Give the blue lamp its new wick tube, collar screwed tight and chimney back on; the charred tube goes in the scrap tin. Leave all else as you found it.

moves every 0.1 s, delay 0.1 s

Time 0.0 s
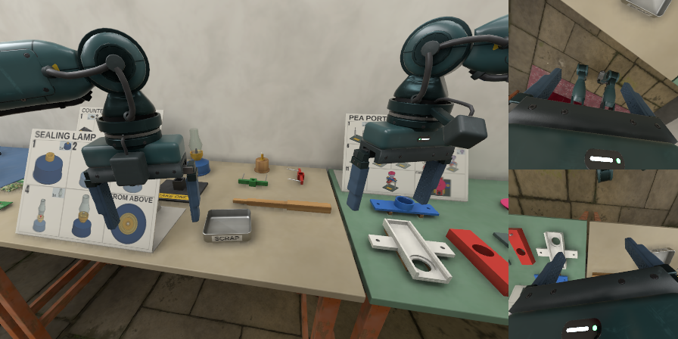C526 R553553321500600500401500486110e605497266 L461557314500600500599501514110e398514276 E492525

hold
R500498500 L500498500
R500493500e500492500 L500492500e500492500
R500485500e500484500 L500485500e500484500
R500479500e500479500 L500479500e500479500
R500474500e499478499 L500474500e501478500
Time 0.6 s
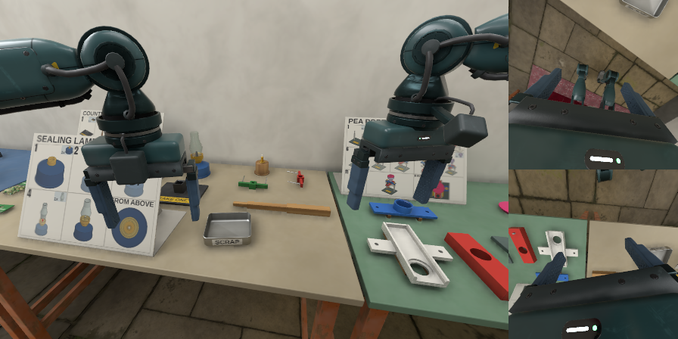C526 R553553321500600500401500486110e605498266 L461557314499600500599501514110e398515276 E492525

R500474500e499478499 L500474500e501478500
R500478500e500479500 L500478500e500479500
R500480500e501479500 L500481500e500479500
R500480500e500479500 L500480500e500479500
R500480500e500480500 L500480500e500479500
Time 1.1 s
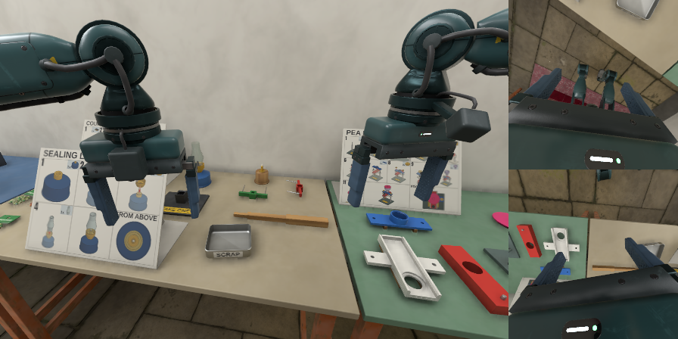C526 R553552321500600500401500486110e605498266 L461555314499600500599501514110e398515276 E492525

R500480500e500480500 L500480500e500480500
R500480500e500480500 L500480500e500480500
R500480500e500480500 L500480500e500480500
R500483500e501481501 L500483500e499481500
R500489500e501484501 L500489500e499485501
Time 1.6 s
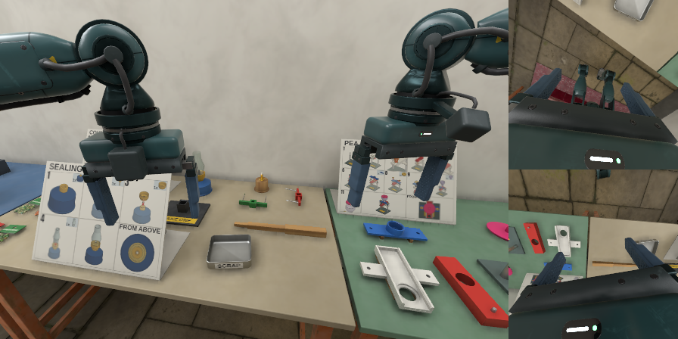C526 R553552321500600500401500486110e605497266 L461555314500600500599501514110e398514276 E492525

hold
L500500500
hold
hold
hold
B501501498
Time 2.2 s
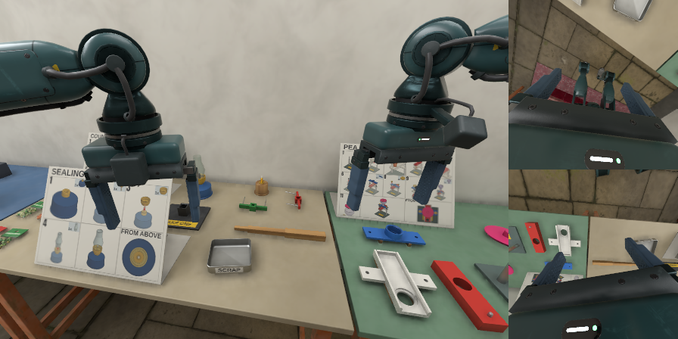C526 R553553321500600500401500486110e605497266 L461557314499600500599501514110e398514276 E492525

B504503492
B508506481
B513510469
B518514459
B523517450
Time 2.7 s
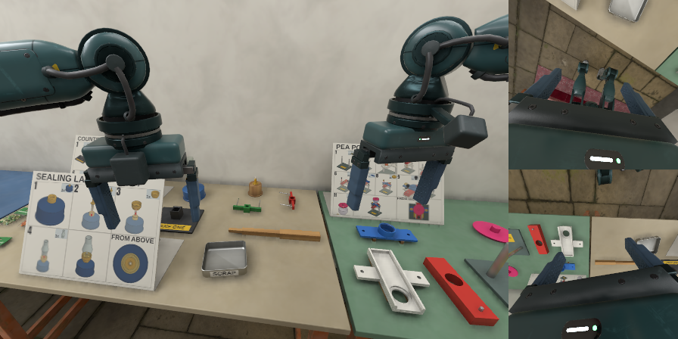C526 R553553321500600500401500486110e605497266 L461557314499600500599501514110e398514276 E492525

B527520441
B530522433
B532524428
B534524424
B535525421
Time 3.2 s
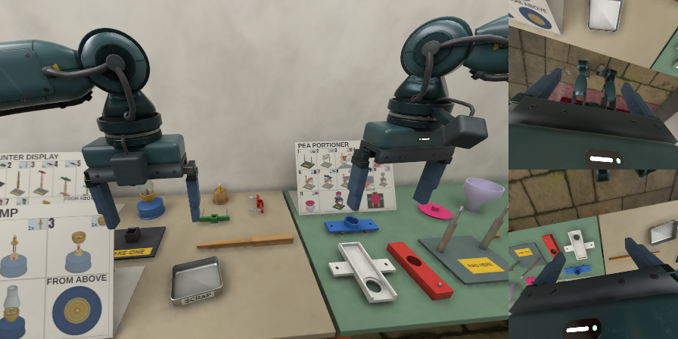C526 R553553321500600500401500486110e605497266 L461557314499600500599501514110e398514276 E492525

B536525421
B535525422
B534524425
B532523429
B529521435
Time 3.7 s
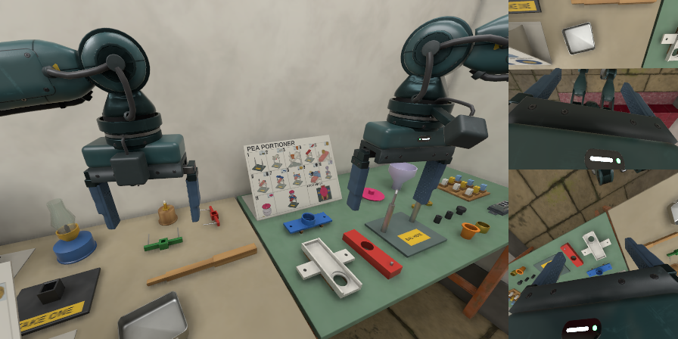C526 R553553321500600500401500486110e605497266 L461557314499600500599501514110e398514276 E492525

B526519442
B522516451
B517513461
B512510471
B508506482
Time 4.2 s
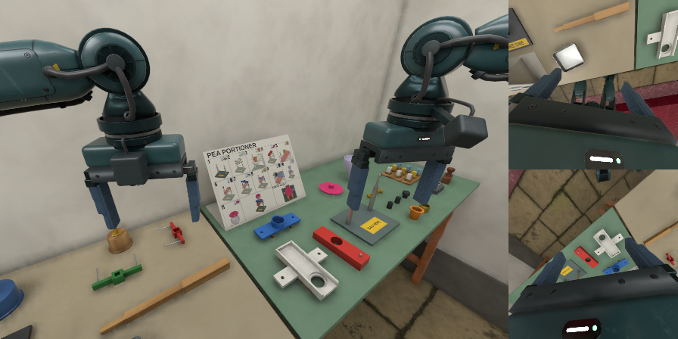C526 R553553321500600500401500486110e605497266 L461557314499600500599501514110e398514276 E492525

hold
hold
hold
hold
hold
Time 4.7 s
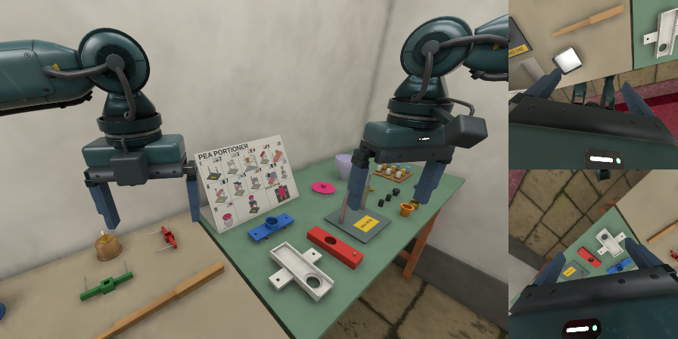C526 R553553321500600500401500486110e605497266 L461557314499600500599501514110e398514276 E492525

hold
hold
E503501
E521510
E551526
E585543
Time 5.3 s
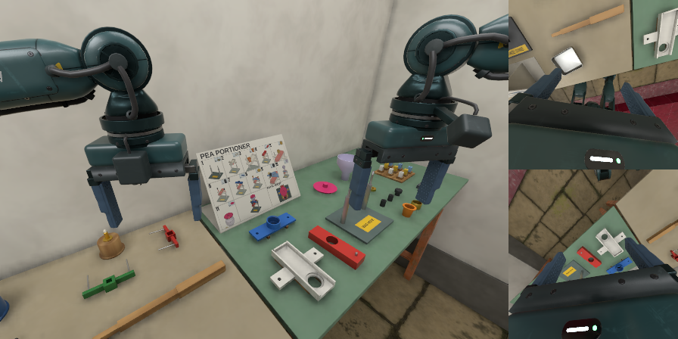C526 R555553320500600500401500488110e606497264 L462557315499600500599501512110e399514278 E493526

E610555
E618559
E607553
E579540
hold
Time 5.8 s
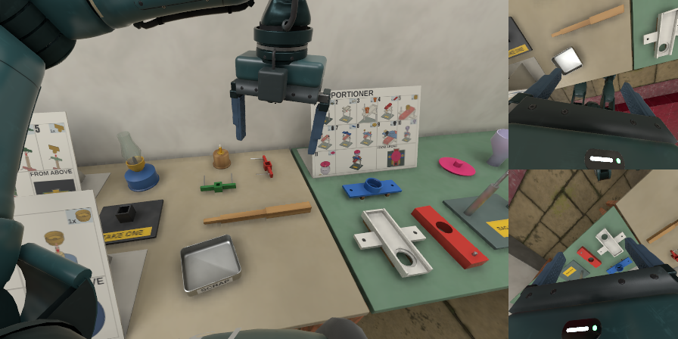C542 R595547280500600500408500540110e611490206 L512550322500600500592501461110e439507322 E523541

hold
hold
hold
hold
hold
hold
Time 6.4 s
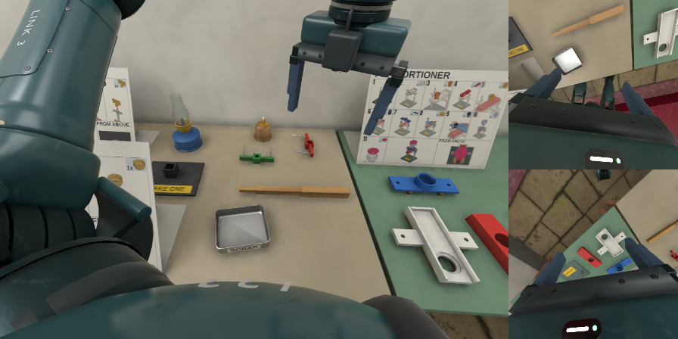C546 R602545266500600500415500553110e606488190 L527548320500600500585501447110e454506331 E532546

R504502500502503502500 L498501502500499500460
R508504499505507504500 L495502505500499500460
R515509498509513507500 L490503509500498500460
R521513498512519510500 L485504514500496500460
R525518498515523514500 L480506519500495500500
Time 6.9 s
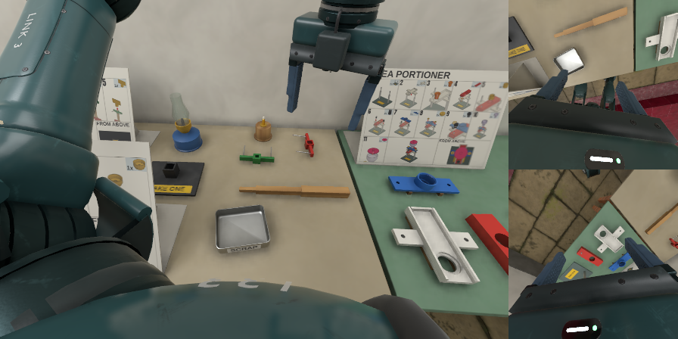C546 R607547265493599510424488564110e609493185 L524549322500600500586500449084e452507332 E532546

R526521499516525516500 L477507523500494500500
R523524501516525517500 L475508525500494500500
R519525504515523518500 L473508526500494500500e474508499
R514525506513521518500 L472508526500493501500
R511525508512519517500 L472508526501493501500
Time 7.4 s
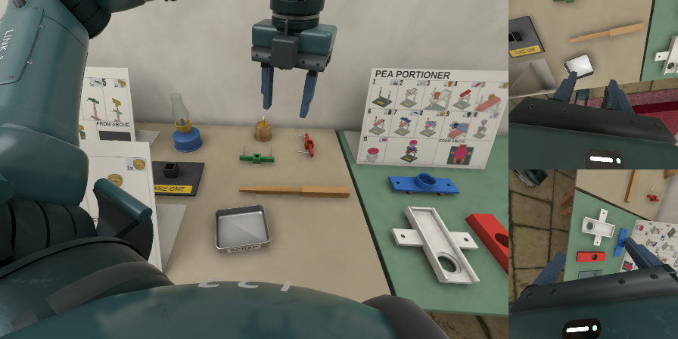C546 R619559266475586545468449580110e617518169 L511553335500600500591500459058e439512333 E532546

R507525510511517517500 L472508526500493500500
R504524511509516517500 L473508527500493500500
R501523512508514516500 L473508526500493500500
R499522513508513515500 L473509526501493501500
R496522515507512515500 L472508526501493501500e483507495
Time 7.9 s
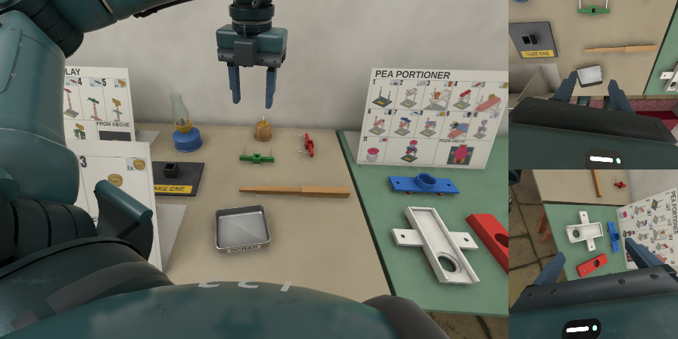C546 R622572271468566568511432572110e618546163 L496558349500600500596500472058e426518331 E532546

R493522517506511516500 L472508526500493500500e483506494
R490523519505510516500 L472508526500493500500
R486523521505510517500 L473508526500494500500
R481523524505510518500 L473508526500494500500
R476525527505510520500 L473508526500493500500
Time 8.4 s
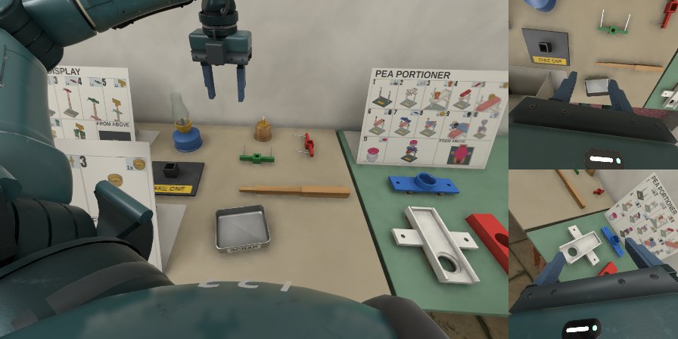C546 R616585281465548580546434559110e616560164 L481562363500600500599500483058e418522329 E532546

R470525531504509521500 L472509526501493501500
R465524532503507521500 L473509526501493501500
R460521531501505519500 L473508526500493500500
R457518530500504518500 L473508526500493500500
R455516528499503517500 L473508525501494500500e498502500
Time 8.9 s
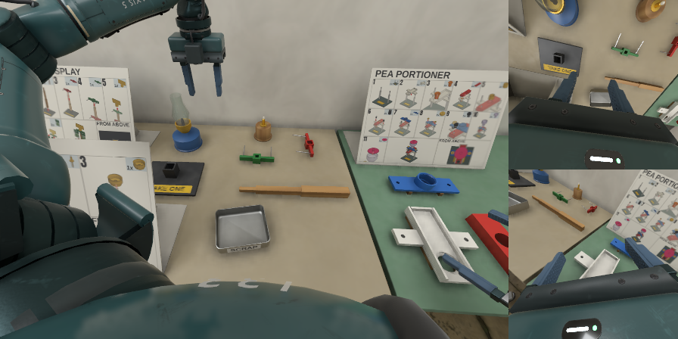C546 R598597298462530587575454548110e612580174 L467567377500600499600500497058e414526327 E532546

R453515525499502516500 L473508525501494500500e498501499
R451513522498501514500 L473508526501493500500e502500502
R449512520497500512500 L473508526500493501500
R448511518496499511500 L473508526500493501500
R447511515495499511500e483523523 L473508525500493500500
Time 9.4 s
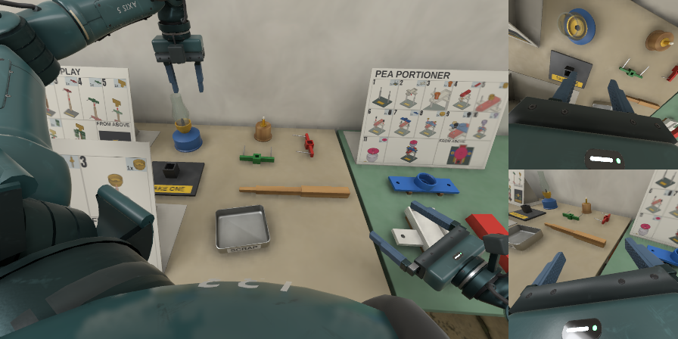C546 R572605311457522588585478547110e607592187 L452571391500600499600500509058e414527328 E532546

R446510511495498510500e475527520 L474508525501494500500
R446510507495497508500 L475508523501494500500
R448510504495497506500 L479507520500495500500
R452510501495497505500 L483505516500496500500
R464508499495498503500 L489503511501497501500
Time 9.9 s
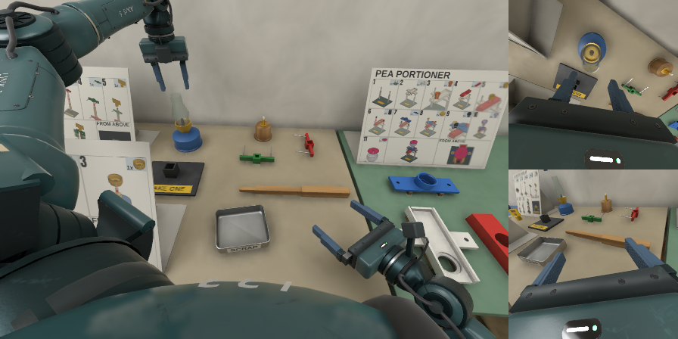C546 R544610315450522584585496552110e594605197 L439575403501600499598500520058e420529331 E532546

R478505498497499502500 L494502506501498501500
R490502499499499501500 L497501503
hold
hold
hold
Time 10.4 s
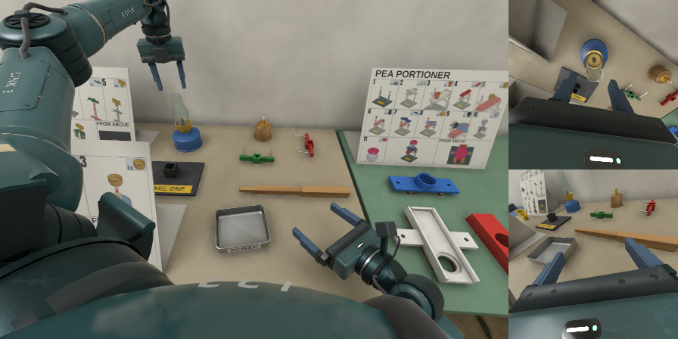C546 R535612315448524582584500554110e586610199 L437576406500600500597500522058e423529333 E532546

L501504501
L502510502
L502518502
L501522501
L500518500
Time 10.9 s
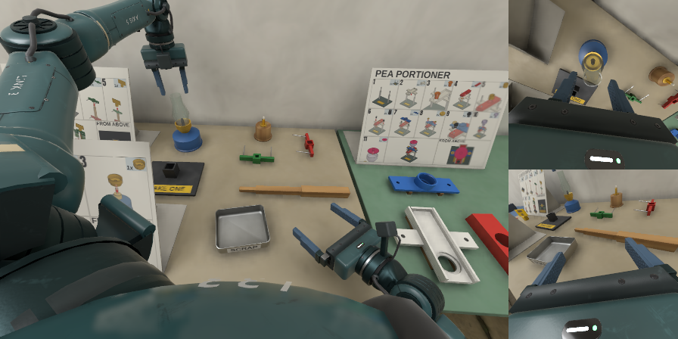C546 R535612315448524582584500554110e586610199 L437581407500600500597500522058e424531333 E532546

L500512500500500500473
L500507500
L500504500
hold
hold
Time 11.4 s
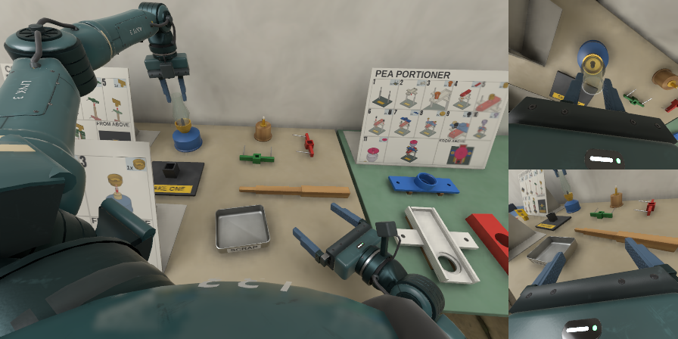C546 R535612315448524582584500554110e586610199 L437586407500600500597500522036e423533333 E532546

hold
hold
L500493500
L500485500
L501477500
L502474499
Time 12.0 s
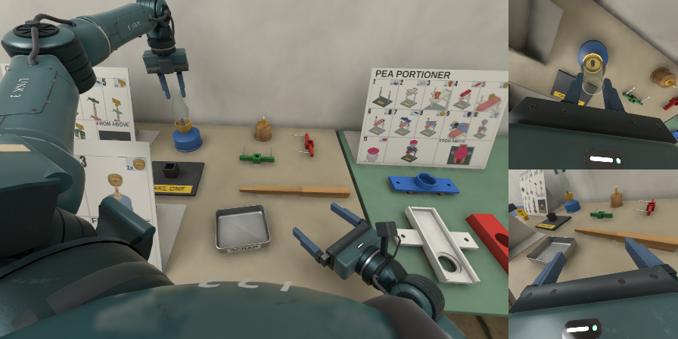C546 R535612315448524582584500554110e586610199 L437582407500600500597500522036e423532333 E532546

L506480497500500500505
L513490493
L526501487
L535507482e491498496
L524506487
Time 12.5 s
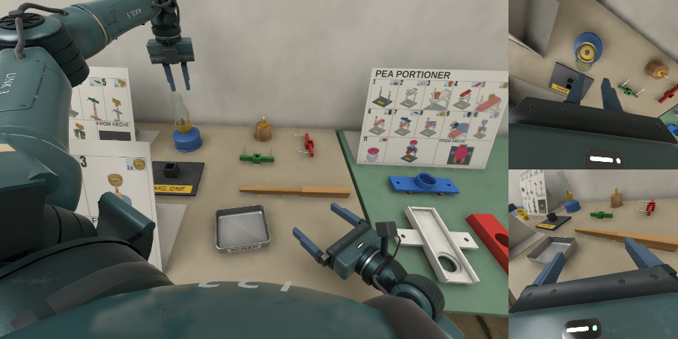C546 R535612315448524582584500554110e586610199 L446576402499600500597500522031e422529332 E532546

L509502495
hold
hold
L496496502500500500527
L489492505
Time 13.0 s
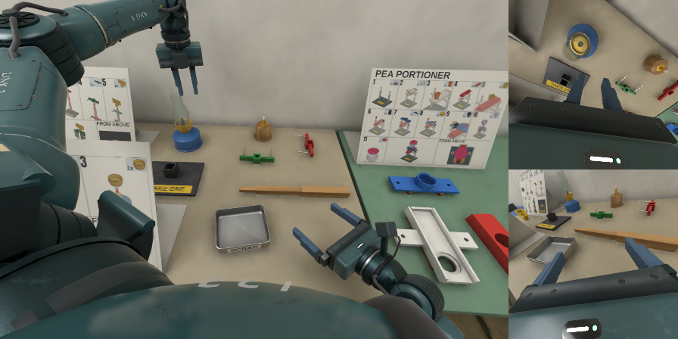C546 R535612315448524582584500554110e586610199 L450577400500600500597500522031e421529332 E532546

L480492511
L474494515
L476498513
L483501509
L492501505500500500500
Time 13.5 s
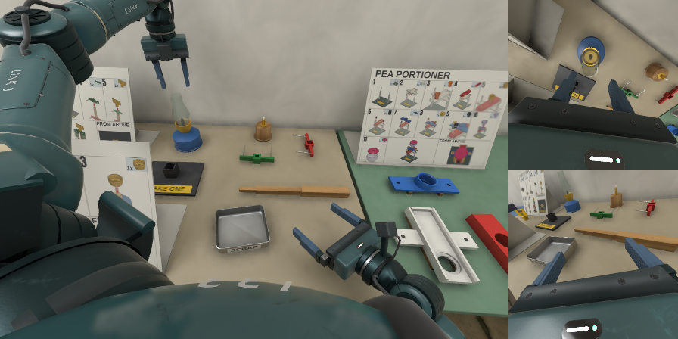C546 R535612315448524582584500554110e586610199 L439574406500600500597500522058e424528333 E532546

hold
hold
hold
L499506500
L499513500
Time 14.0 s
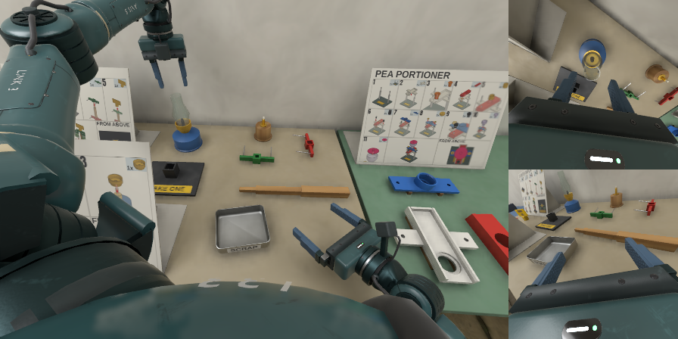C546 R535612315448524582584500554110e586610199 L438574407500600500597500523058e426528334 E532546

L499520500
L499523500
L499520500
L500515500500500500473
L500509499
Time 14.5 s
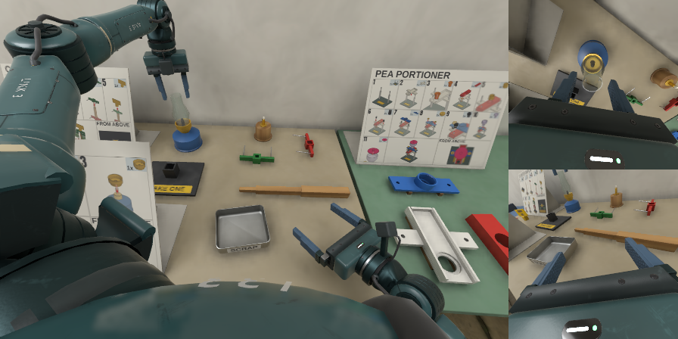C546 R535612315448524582584500554110e586610199 L437585407500600500597500523058e424532333 E532546

hold
hold
hold
hold
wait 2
L500493500
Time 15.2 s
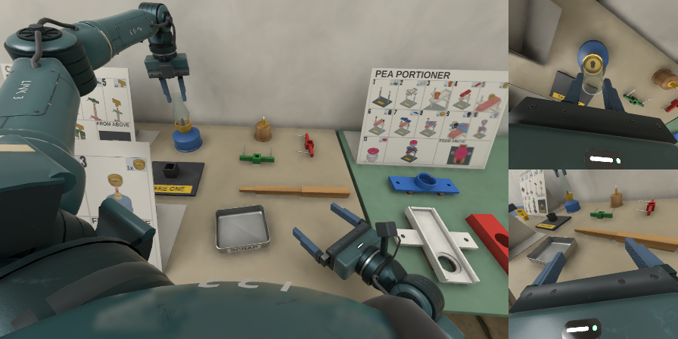C546 R535612315448524582584500554110e586610199 L437586407500600500597500523035e423533333 E532546

L500485500
L501477500
L502475500
L506480497
L513489493
